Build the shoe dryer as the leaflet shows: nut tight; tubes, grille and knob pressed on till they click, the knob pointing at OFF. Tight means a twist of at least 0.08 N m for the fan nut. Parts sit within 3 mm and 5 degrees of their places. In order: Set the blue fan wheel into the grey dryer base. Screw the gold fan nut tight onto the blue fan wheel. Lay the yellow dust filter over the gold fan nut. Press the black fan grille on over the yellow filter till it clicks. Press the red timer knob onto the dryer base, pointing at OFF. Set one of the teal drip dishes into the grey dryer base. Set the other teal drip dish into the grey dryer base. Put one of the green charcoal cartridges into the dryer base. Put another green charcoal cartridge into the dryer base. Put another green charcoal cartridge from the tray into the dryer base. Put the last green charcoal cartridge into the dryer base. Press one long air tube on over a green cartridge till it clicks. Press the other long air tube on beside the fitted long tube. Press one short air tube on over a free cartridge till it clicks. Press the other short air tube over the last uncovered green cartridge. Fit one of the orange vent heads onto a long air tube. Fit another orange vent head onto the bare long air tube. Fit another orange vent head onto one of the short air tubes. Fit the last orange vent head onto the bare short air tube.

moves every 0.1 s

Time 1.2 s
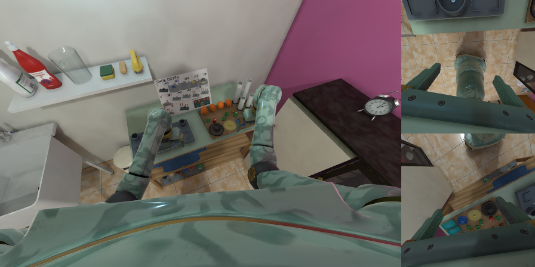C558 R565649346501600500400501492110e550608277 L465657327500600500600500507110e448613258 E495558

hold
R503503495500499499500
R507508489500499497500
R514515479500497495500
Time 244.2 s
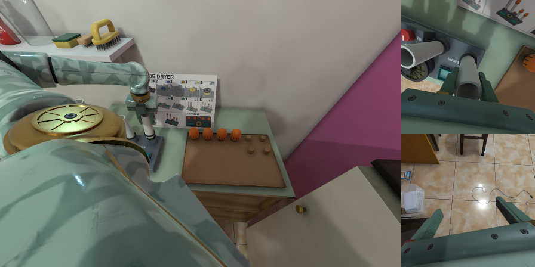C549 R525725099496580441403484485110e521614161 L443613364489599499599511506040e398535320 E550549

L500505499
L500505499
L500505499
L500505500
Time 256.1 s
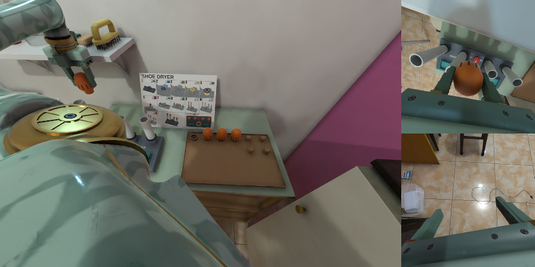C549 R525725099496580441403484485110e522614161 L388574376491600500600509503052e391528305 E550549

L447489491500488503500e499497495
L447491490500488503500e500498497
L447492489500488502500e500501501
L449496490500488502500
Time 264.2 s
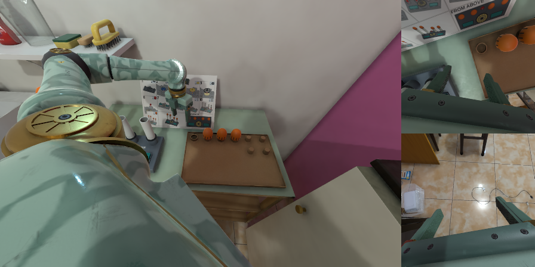C549 R525725099496580441403484485110e522614160 L483616375500600501582500443068e420544343 E550549

L552522502500511500500
L551522502500511499500
L548521503501510499500
L542518503501508499500
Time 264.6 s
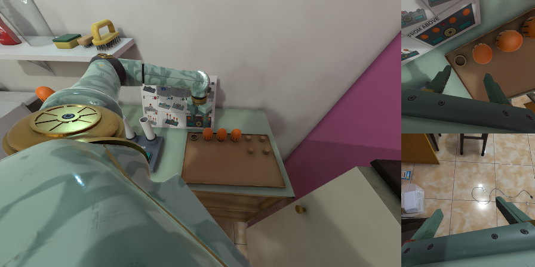C549 R525725099496580441403484485110e522614160 L504625375500600500572500431068e439551352 E550549

L531513502501506500500
L519507501500504500500
hold
L501500500
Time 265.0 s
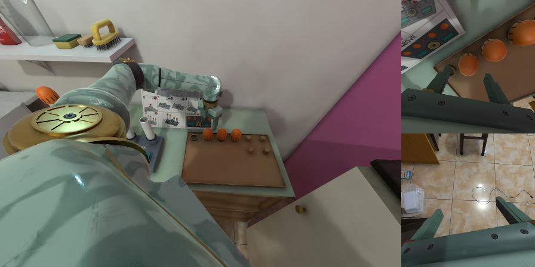C549 R525725099496580441403484485110e522614160 L513629376500600500568500426068e448554354 E550549

hold
hold
hold
L500507499
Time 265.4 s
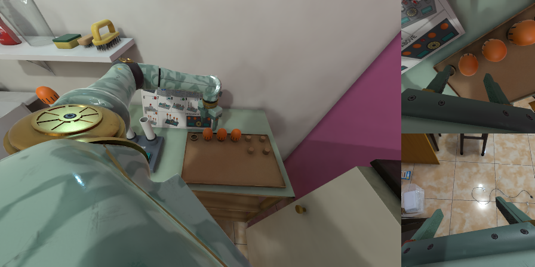C549 R525725099496580441403484485110e522614160 L513629376500600500568500427068e447554354 E550549

L500515499e502502500
L499521499
L500523499
L500524499
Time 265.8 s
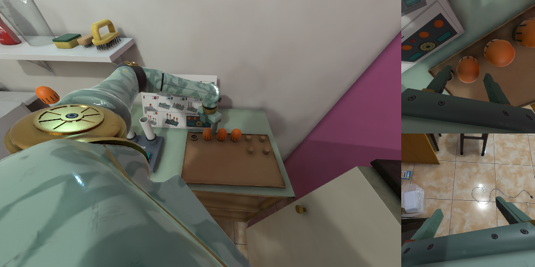C549 R525725099496580441403484485110e522614160 L513638376500600500568500426068e449556354 E550549

L500523499
L499521500
L500517500
L500510500
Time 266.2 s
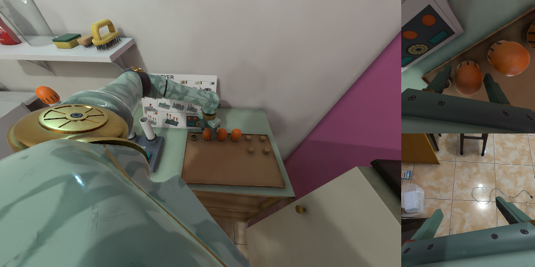C549 R525725099496580441403484485110e522614160 L513646376500600500568500427068e452560353 E550549

hold
hold
L500499500500500500460
L500499500500500500460
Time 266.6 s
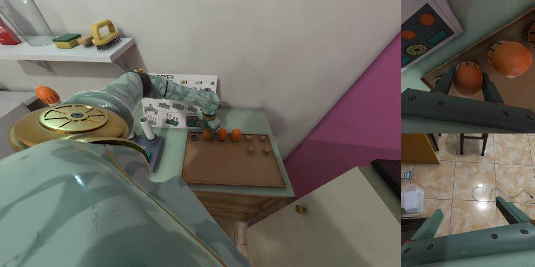C549 R525725099496580441403484485110e522614160 L513647376500600500568500427052e452560353 E550549

L500500500500500500460
L500500500500500500490
L499500500500500500490
L499500500500501500490
hold
L500500499500500500500
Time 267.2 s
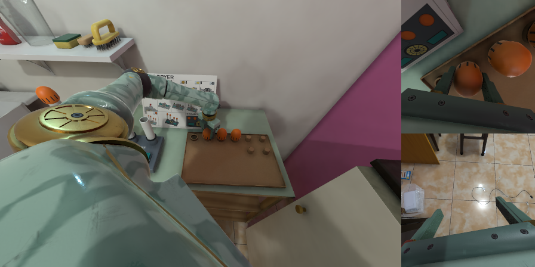C549 R525725099496580441403484485110e522614160 L513647376500600501567500426052e452560353 E550549

hold
hold
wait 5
L500491500
L500481500
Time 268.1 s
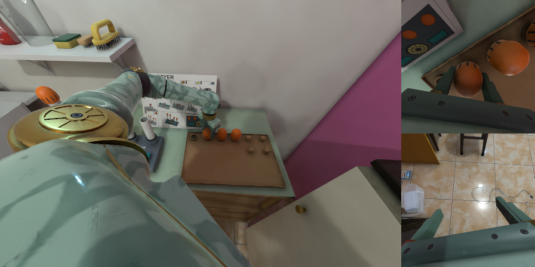C549 R525725099496580441403484485110e522614160 L513644375500600501567500426052e451560353 E550549

L499471500
L496467500500499500500
L482466501500496500500
L467468504500492501500
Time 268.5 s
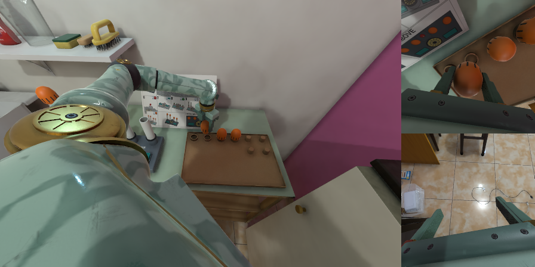C549 R525725099496580441403484485110e522614160 L508631376500600501570501429052e445554353 E550549

L457470505501490501500
L454471504501490502500
L453472504501489502500
L453472504500489501500
